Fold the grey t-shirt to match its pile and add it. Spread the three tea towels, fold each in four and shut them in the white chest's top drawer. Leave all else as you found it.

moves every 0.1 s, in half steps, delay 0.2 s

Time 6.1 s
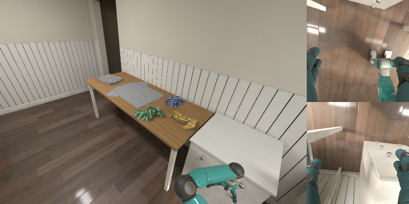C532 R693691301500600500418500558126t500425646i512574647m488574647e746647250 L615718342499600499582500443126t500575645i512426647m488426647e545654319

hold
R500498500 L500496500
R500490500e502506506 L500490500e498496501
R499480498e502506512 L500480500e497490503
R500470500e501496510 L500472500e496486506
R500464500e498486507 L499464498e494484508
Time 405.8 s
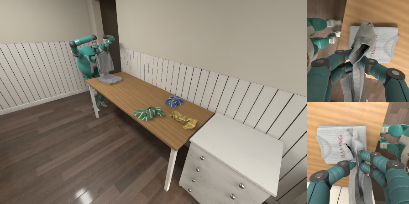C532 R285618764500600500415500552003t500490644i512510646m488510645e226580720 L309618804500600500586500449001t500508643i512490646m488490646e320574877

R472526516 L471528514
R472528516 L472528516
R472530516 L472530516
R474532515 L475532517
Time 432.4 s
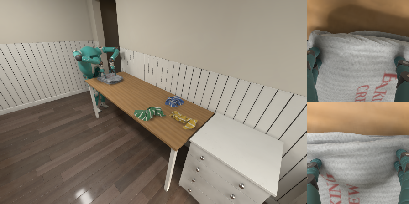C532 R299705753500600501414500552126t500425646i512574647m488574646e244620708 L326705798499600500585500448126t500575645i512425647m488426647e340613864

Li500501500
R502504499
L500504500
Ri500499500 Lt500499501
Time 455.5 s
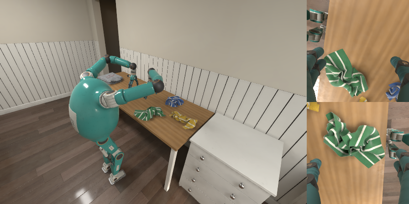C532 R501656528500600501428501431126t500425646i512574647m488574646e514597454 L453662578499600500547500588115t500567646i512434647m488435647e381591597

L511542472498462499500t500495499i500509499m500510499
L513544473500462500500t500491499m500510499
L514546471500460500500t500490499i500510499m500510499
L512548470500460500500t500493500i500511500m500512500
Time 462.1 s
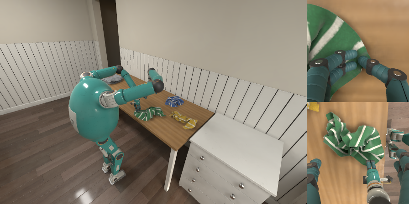C532 R501656528500600501428501431126t500425646i512574647m488574646e514597454 L463718547500600500434500575002t500510643i512491644m488491644e415612580

L499506502t500503502i500496502m500496502
Lt500500501i500499501m500499501
L497506501t500494498i500504499m500504499
Lt500490496i500507498m500507498
Lt500486493i500511496m500511496
Lt500487493i500510496m500510496
Li500511496m500510496
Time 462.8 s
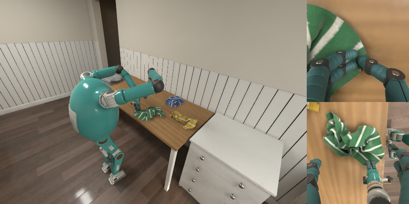C532 R501656528500600501428501431126t500425646i512574647m488574646e514597454 L463718547500600499434501575000t500506642i512492644m488493644e415612580

hold
L500504500t500490495
L500506500i500507497m500508497
Li500507497m500508497
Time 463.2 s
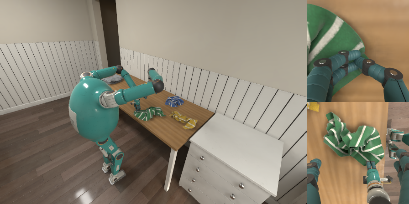C532 R501656528500600501428501431126t500425646i512574647m488574646e514597454 L463718547500600500434500575000t500502641i512497643m488496643e415612580

Lt500489495i500507497m500509497
hold
Lt500489494
Lt500488494i500508497m500510496
hold
L500500500
L500498500t500487493i500509496
L501492503m500511495
L500478504
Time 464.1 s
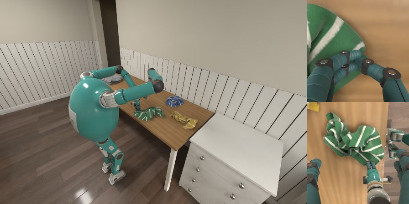C532 R501656528500600500428500431126t500425646i512574647m488574646e514597454 L463718547500600500434500575000t500502642i512498644m488496644e415612580

L502464505i500510496
L503458506m500511495
L504458509t500486492i500510495
L503458511m500512495
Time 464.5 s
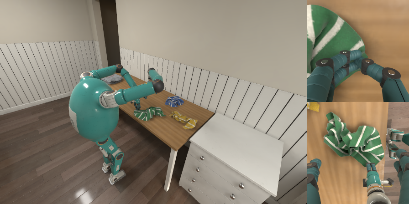C532 R501656528500600501428501431126t500425646i512574647m488574646e514597454 L463714548500600500434500575000t500502643i512498644m488497644e414609581

L502458513
L502458513i500510495
L503458515t500485491
L502466513m500512494
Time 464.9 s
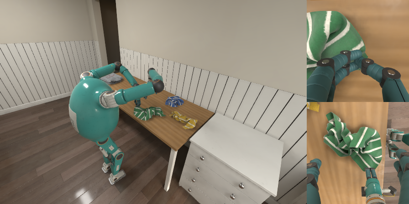C532 R501656528500600501428501431126t500425646i512574647m488574646e514597454 L464703551500600500434500575000t500502643i512499644m488497645e410602583

L503476511
L502488505
L501496503
hold
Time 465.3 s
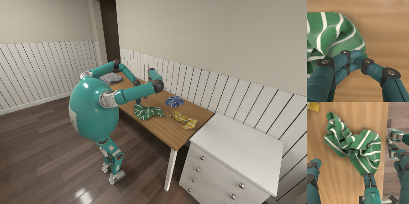C532 R501656528500600501428501431126t500425646i512574647m488574646e514597454 L465697553500600500434500575000t500502643i512499644m488497645e408600584

hold
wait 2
L499484506500502500500
L497464514500506500500
L497444521500508500500
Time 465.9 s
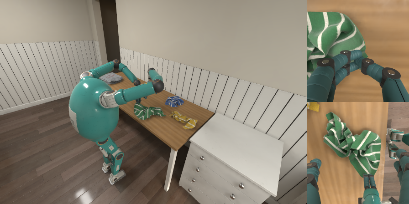C532 R501656528500600501428501431126t500425646i512574647m488574646e514597454 L465695554500600500435500576000t500502643i512499644m488497645e407599584

L498434524500510500500
L496426528500512500500
L495422529500512500500
L496418532500512500500
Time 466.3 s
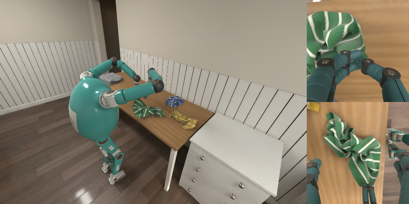C532 R501656528500600501428501431126t500425646i512574647m488574646e514597454 L464684558500600500439500580000t500502643i512499644m488498645e403594586

L496418532500512500500
L496418532500512500500
L497418530500512500500
L497418530502514501500
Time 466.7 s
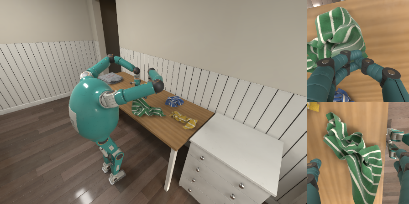C532 R501656528500600501428501431126t500425646i512574647m488574646e514597454 L463666565500600500447501585000t500502643i512499644m488498645e396587588

L497418530502514501500
L497418530500512500500
L497418530500512500500
L496420532500514500500
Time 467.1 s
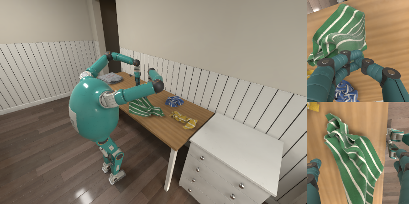C532 R501656528500600501428501431126t500425646i512574647m488574646e514597454 L463645573500600500456500590000t500502643i512499644m488498645e389580588

L496420532500516500500
L497420530500516500500e497476485
L497418530502514501500
L497418530502514501500
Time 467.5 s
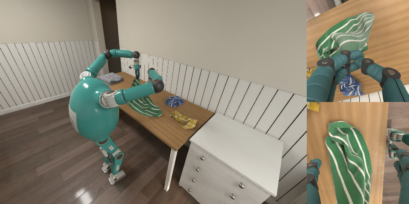C532 R501656528500600501428501431126t500425646i512574647m488574646e514597454 L462628580500600499467501594000t500502643i512499644m488498645e387575586

L497420530500516500500
L499420531500516500500
L497420530502514501500
L497418530502514501500
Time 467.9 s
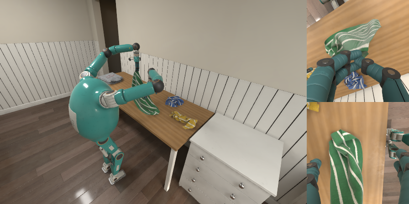C532 R501656528500600500428500431126t500425646i512574647m488574646e514597454 L461612585500600499476501597000t500502643i512499644m488499644e388572583

L498422529500514500500
L499442522500510500500
L498466515502506501500
L500476512502506501500e519490470
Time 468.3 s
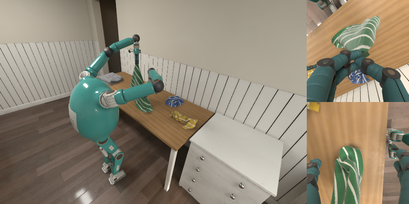C532 R501656528500600501428501431126t500425646i512574647m488574646e514597454 L461594592500600499487501599000t500502643i512499644m488499644e397569574

L499478511500506500500e522482460
L500476509501504498500e527486456
L500474504e523492458
L501490503503502499500e518498476
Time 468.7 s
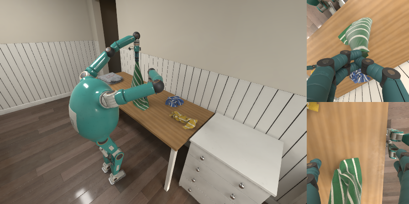C532 R501655529500600501428501431126t500425646i512574647m488574646e514597453 L461588594500600499491501600000t500502643i512499644m488499644e402566566

hold
hold
hold
hold
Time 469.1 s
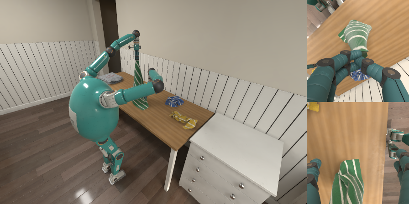C532 R501656528500600501428501431126t500425646i512574647m488574646e514597454 L461587595500600500492500600000t500502643i512499644m488499644e404566563

hold
E510492
E534473
E563450
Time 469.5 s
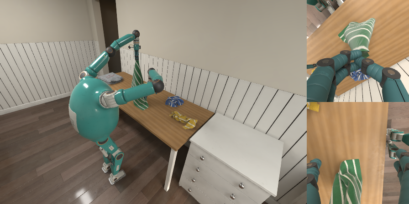C532 R501656528500600501428501431126t500425646i512574647m488574646e514597454 L461587595500600500491500600000t500502643i512499644m488499644e404566563

E581436
E579438
E555457
hold
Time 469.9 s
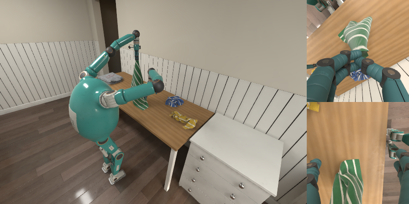C532 R501656528500600501428501431126t500425646i512574647m488574646e514597454 L461587595500600500491500600000t500502643i512499644m488499644e404566563

hold
hold
hold
hold
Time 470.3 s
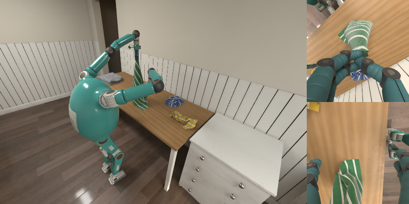C532 R501656528500600501428501431126t500425646i512574647m488574646e514597454 L461587595500600500491500600000t500502643i512499644m488499644e404566563

hold
hold
hold
hold
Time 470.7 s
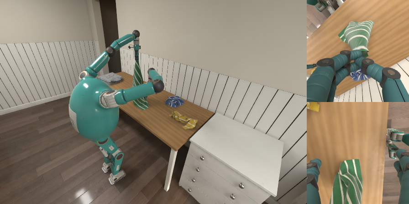C532 R501656528500600501428501431126t500425646i512574647m488574646e514597454 L461587595500600500491500600000t500502643i512499644m488499644e404566563

hold
hold
hold
hold
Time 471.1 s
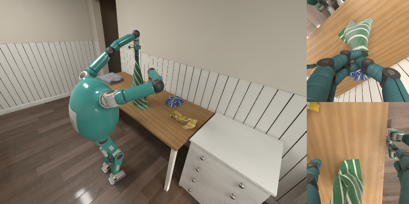C532 R501656528500600501428501431126t500425646i512574647m488574646e514597454 L461587595500600500491500600000t500502643i512499644m488499644e404566563

hold
hold
hold
hold
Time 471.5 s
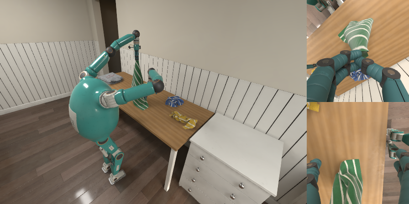C532 R501656528500600501428501431126t500425646i512574647m488574646e514597454 L461587595500600500491500600000t500502643i512499644m488499644e404566563

hold
hold
hold
hold
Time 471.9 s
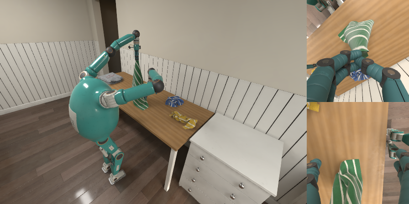C532 R501656528500600501428501431126t500425646i512574647m488574646e514597454 L461587595500600500491500600000t500502643i512499644m488499644e404566563

hold
hold
hold
hold
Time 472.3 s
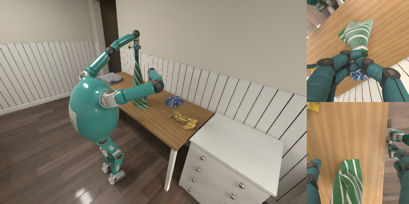C532 R501656528500600501428501431126t500425646i512574647m488574646e514597454 L461587595500600500491500600000t500502643i512499644m488499644e404566563

hold
hold
hold
hold
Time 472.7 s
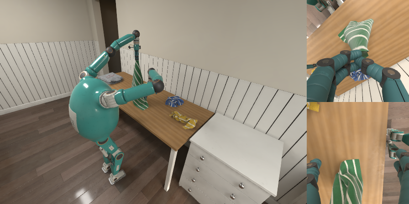C532 R501656528500600501428501431126t500425646i512574647m488574646e514597454 L461587595500600500491500600000t500502643i512499644m488499644e404566563

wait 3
L498498501502506499500
L496498505503514498500
L493496508506522498500
L493496508509526498500
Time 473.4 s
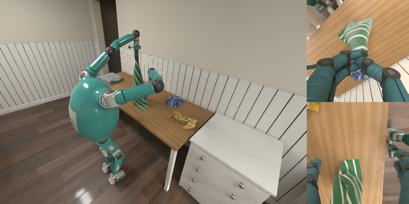C532 R501656528500600501428501431126t500425646i512574647m488574646e514597454 L460587595501600501496499600000t500502643i512499644m488499644e402565563

L495494509509530498500
L493494511508532497500
L493494511509534495500
L491494512510534497500i500511495
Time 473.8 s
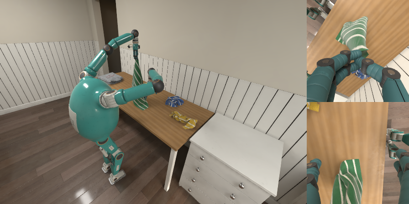C532 R501656528500600501428501431126t500425646i512574647m488574646e514597454 L459586598503600507518493598000t500502643i512499644m488499644e397561565

L491496512510532497500
L493496511510532497500
L493494511509534495500t500484491
L493496511509534495500
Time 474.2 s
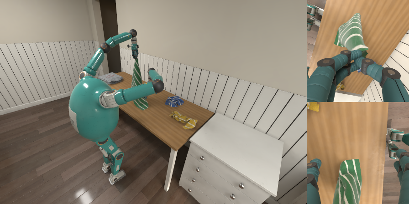C532 R501656528500600501428501431126t500425646i512574647m488574646e514597454 L458585600507599512539486591000t500502643i512499644m488499644e391558566

L493496511510532497500
L493498511510532497500i500511494
L493498511509532498500
L491498512509534498500m500511495e472492506
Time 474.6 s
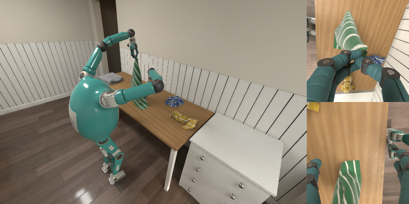C532 R501656528500600501428501431126t500425646i512574647m488574646e514597454 L456585603514598517562478575000t500502643i512499645m488499644e383556569

L493500511510534500500
L492500509510532503500
L493500511508532504500m500511494
L494500512509532505500t500483490
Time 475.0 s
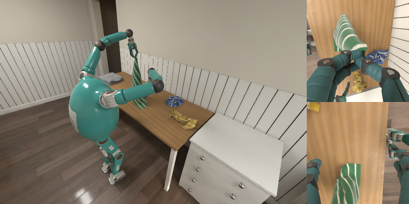C532 R501656528500600501428501431126t500425646i512574647m488574646e514597454 L455584605518597519577474558000t500502644i512499645m488499644e379555570

L493500511509532505500
L493500508509532505500
L492500509509532505500
L493500511509534505500
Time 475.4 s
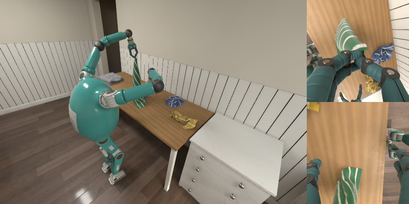C532 R501656528500600501428501431126t500425646i512574647m488574646e514597454 L453584607519596521590474536000t500502644i512499645m488500644e377555572

L496500511509534505500
L495500509509532505500
L495500506507518502500t500486492m500510495
L498500501503506500500
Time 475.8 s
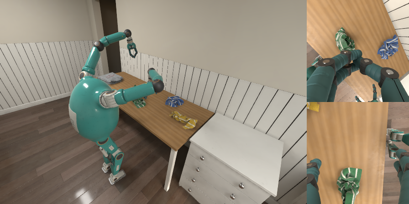C532 R501656528500600501428501431126t500425646i512574647m488574646e514597454 L452584609520595522597477511000t500500643i512499644m488500644e374556573

Lt500487492i500511495
Lt500488493i500509495m500508496
Lt500494497i500505498m500504499
Lt500500499i500501500m500499501
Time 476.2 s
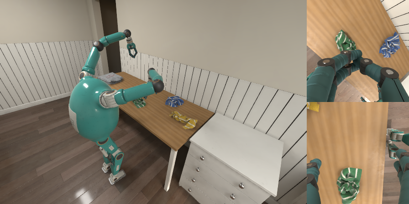C532 R501656528500600501428501431126t500425646i512574647m488574646e514597454 L452584610521595523597478505000t500500643i512499645m488500644e373556574

Lt500504501i500497501m500496502
Li500497501
Lt500502500
hold
Lt500502500
Lt500505502i500495502m500494502
Lt500519506i500484505m500478507
Lt500543510i500459509m500461509
Lt500559504i500441503m500438502
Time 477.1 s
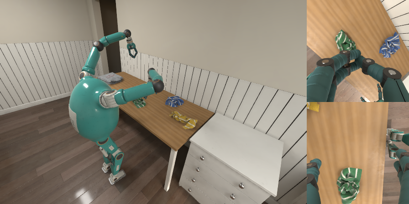C532 R501656528500600501428501431126t500425646i512574647m488574646e514597454 L452584610521595523597478505000t500505644i512495646m488497646e373556574

Lt500551497i500446496m500446495
Lt500531493i500466493
Lt500518493i500483494
Lt500509496i500493497
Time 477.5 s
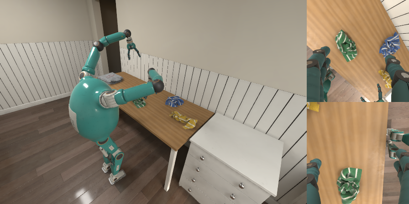C532 R501656528500600501428501431126t500425646i512574647m488574646e514597454 L452584610521595523597478505120t500569649i512432650m488431649e373556574

hold
B500501500
Lt500499501 B500503500
Lt500498501i500501500m500500499 B501507501
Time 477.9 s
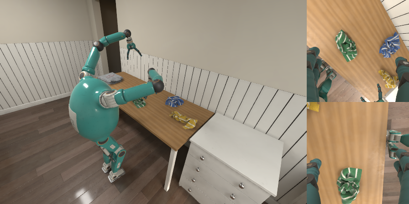C532 R501656528500600501428501431126t500425646i512574647m488574646e514597454 L452584610521595523597478505126t500577645i512425647m488426647e373556574

B502512501
B502516501
B502520501
B503523502
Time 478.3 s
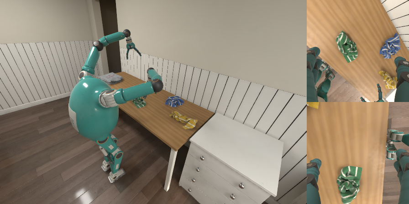C532 R499656532500600501428501431126t500425646i512574647m488574646e511597458 L449584613521595523597478505126t500576646i512426647m488426646e370556578

B504526502
B504529503
B504532503
B504534503
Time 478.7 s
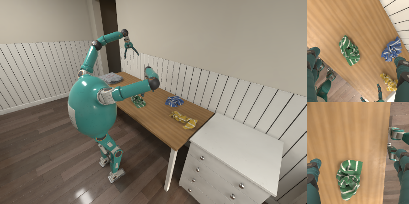C532 R493656540500600501428501430126t500425646i512574647m488574646e506597464 L442584621521595523597478506126t500575646i512426647m488426646e365556584

B504536503
B505537503
B505537503
B505538503
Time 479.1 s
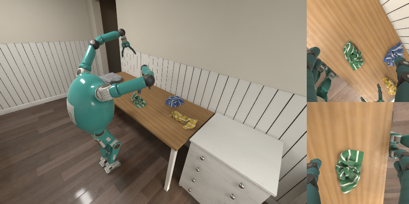C532 R483656554500600501429501430126t500425646i512574647m488574646e498597477 L431584634520595523597478507126t500575646i512426647m488426646e355556596

B505538503
B505538503
B504537503
B504535503
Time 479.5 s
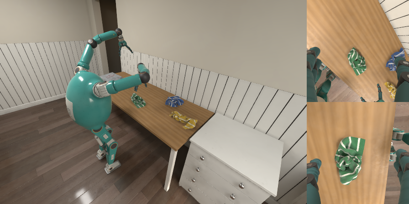C532 R472656568500600501429501429126t500425646i512574647m488574646e488597492 L420584648520595523597478508126t500575646i512426647m488426646e344556609

B504533502
B504530502
B504528502
B503525502
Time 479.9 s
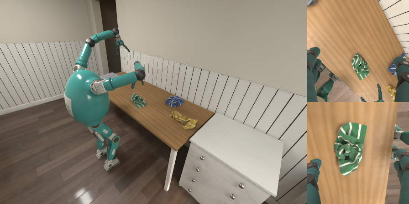C532 R461656582500600501430501429126t500425646i512574647m488574646e476597508 L408584661520595524597477508126t500575646i512426647m488426646e331556623

B503522502
B502518502
B502514501
B501510501
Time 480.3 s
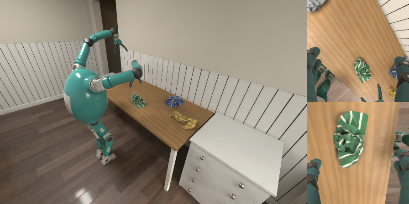C532 R454656590500600500431501428126t500425646i512574647m488574646e470597516 L401584670520595524597477509126t500575646i512426647m488426646e325556631

B501507501
hold
hold
hold
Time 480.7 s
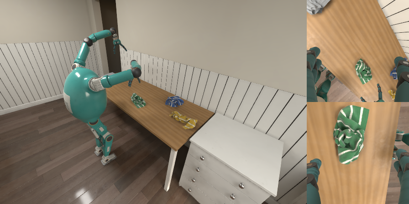C532 R452656593500600500431501428126t500425646i512574647m488574646e468597519 L399584672520595524597477509126t500575646i512426647m488426646e323556633

R501502494500508500500t500501501i500499500m500499501 L502504499500498500500t500499500i500501500m500502501
R500504490500518500500t500503500i500496500m500497500 L498510501498498501500t500495502i500504501m500504502
R501506487500526500500t500504501i500497500m500496501 L497514502497496500500t500497500i500503500m500504500
R501508484500530500500t500502500m500498500 L498516501496494501500t500498501i500501501m500502501
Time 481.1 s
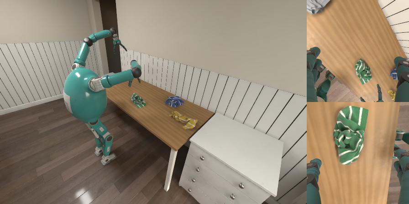C532 R453656592500600501428501431126t500425646i512574647m488573647e468597518 L399585672520595524597478510126t500575646i512427647m488426647e323556633

R503510480500534500500 L497520500496494501500t500494501i500504501m500504501
R506514481500538500500t500504501i500497501m500496501 L497522500497494502500t500497499i500503499m500503499
R504516482500540500500t500503499i500496499m500496499 L496524501496494501500i500502499m500502499
R503516483500540500500t500503499 L496526501496494501500t500499498i500501498m500501498
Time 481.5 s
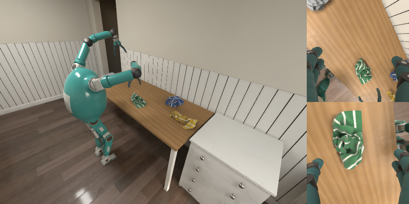C532 R453658588500600501412501453124t500429646i512571647m488570647e469598514 L399589672518596522597479515119t500568647i512432648m488432648e321557635

R504516482500538500500t500502499i500497499m500497499e501496484 L492526503496492501500t500498499i500503499m500503499
R506518484500538500500t500503500i500496500m500495500e501496484 L491526501497492502500t500497500i500504500m500504500
R507520485500540500500t500503500i500495500e502502486 L491526501496494501500t500496500i500505500m500505500
R505520487500540500500t500503500i500495500m500495500e501504487 L491526501496494501500t500495500i500505500m500505500
